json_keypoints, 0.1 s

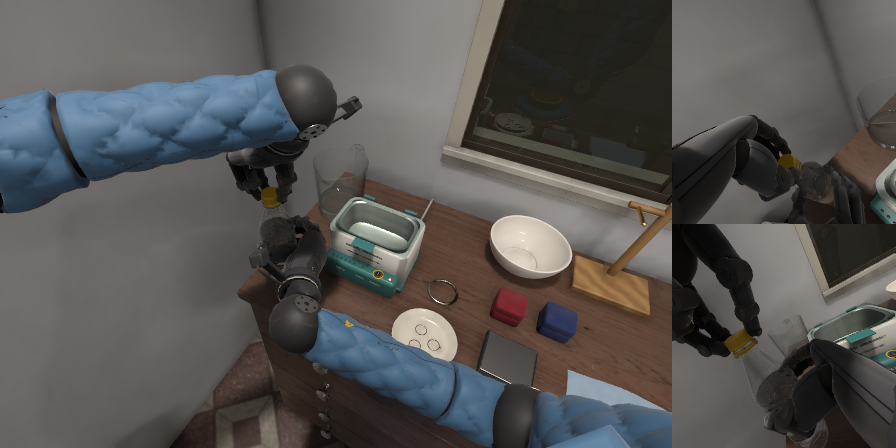R 567 -35 895, 80 44 -40, 48 -88 0, 55, tips 17 10 124, 27 81 125, 6 83 125, -15 79 121. L 565 -31 999, 0 0 -100, -82 -57 0, 20, tips 26 -32 123, 26 -70 125, 6 -66 124, -14 -43 57. Camera 137 -22 1360, 67 -18 -72, -26 -96 0
{"right": {"points": [469.9, -87.4, 943.3, 548.5, -1.5, 895.6, 584.6, -67.7, 895.3], "thumb": [16.8, 10.3, 123.6], "index": [26.7, 81.2, 124.9], "middle": [5.6, 83.3, 124.7], "ring": [-15.5, 79.3, 120.8]}, "left": {"points": [565.1, -31.1, 1119.1, 549.0, -42.7, 999.1, 581.6, -19.9, 999.1], "thumb": [25.7, -31.7, 122.8], "index": [25.6, -70.0, 124.6], "middle": [5.6, -66.0, 123.6], "ring": [-13.6, -43.0, 56.8]}}

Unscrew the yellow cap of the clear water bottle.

{"right": {"points": [469.8, -86.9, 942.9, 551.9, -7.5, 895.2, 580.9, -60.9, 895.1], "thumb": [21.5, 61.2, 106.8], "index": [24.9, 53.2, 118.7], "middle": [5.6, 67.3, 121.3], "ring": [-14.5, 72.5, 119.9]}, "left": {"points": [563.6, -34.3, 1120.7, 555.6, -44.0, 1000.7, 571.9, -24.6, 1000.7], "thumb": [23.7, -71.7, 100.8], "index": [23.6, -45.2, 115.6], "middle": [5.6, -46.6, 114.0], "ring": [-13.5, -43.0, 56.8]}}
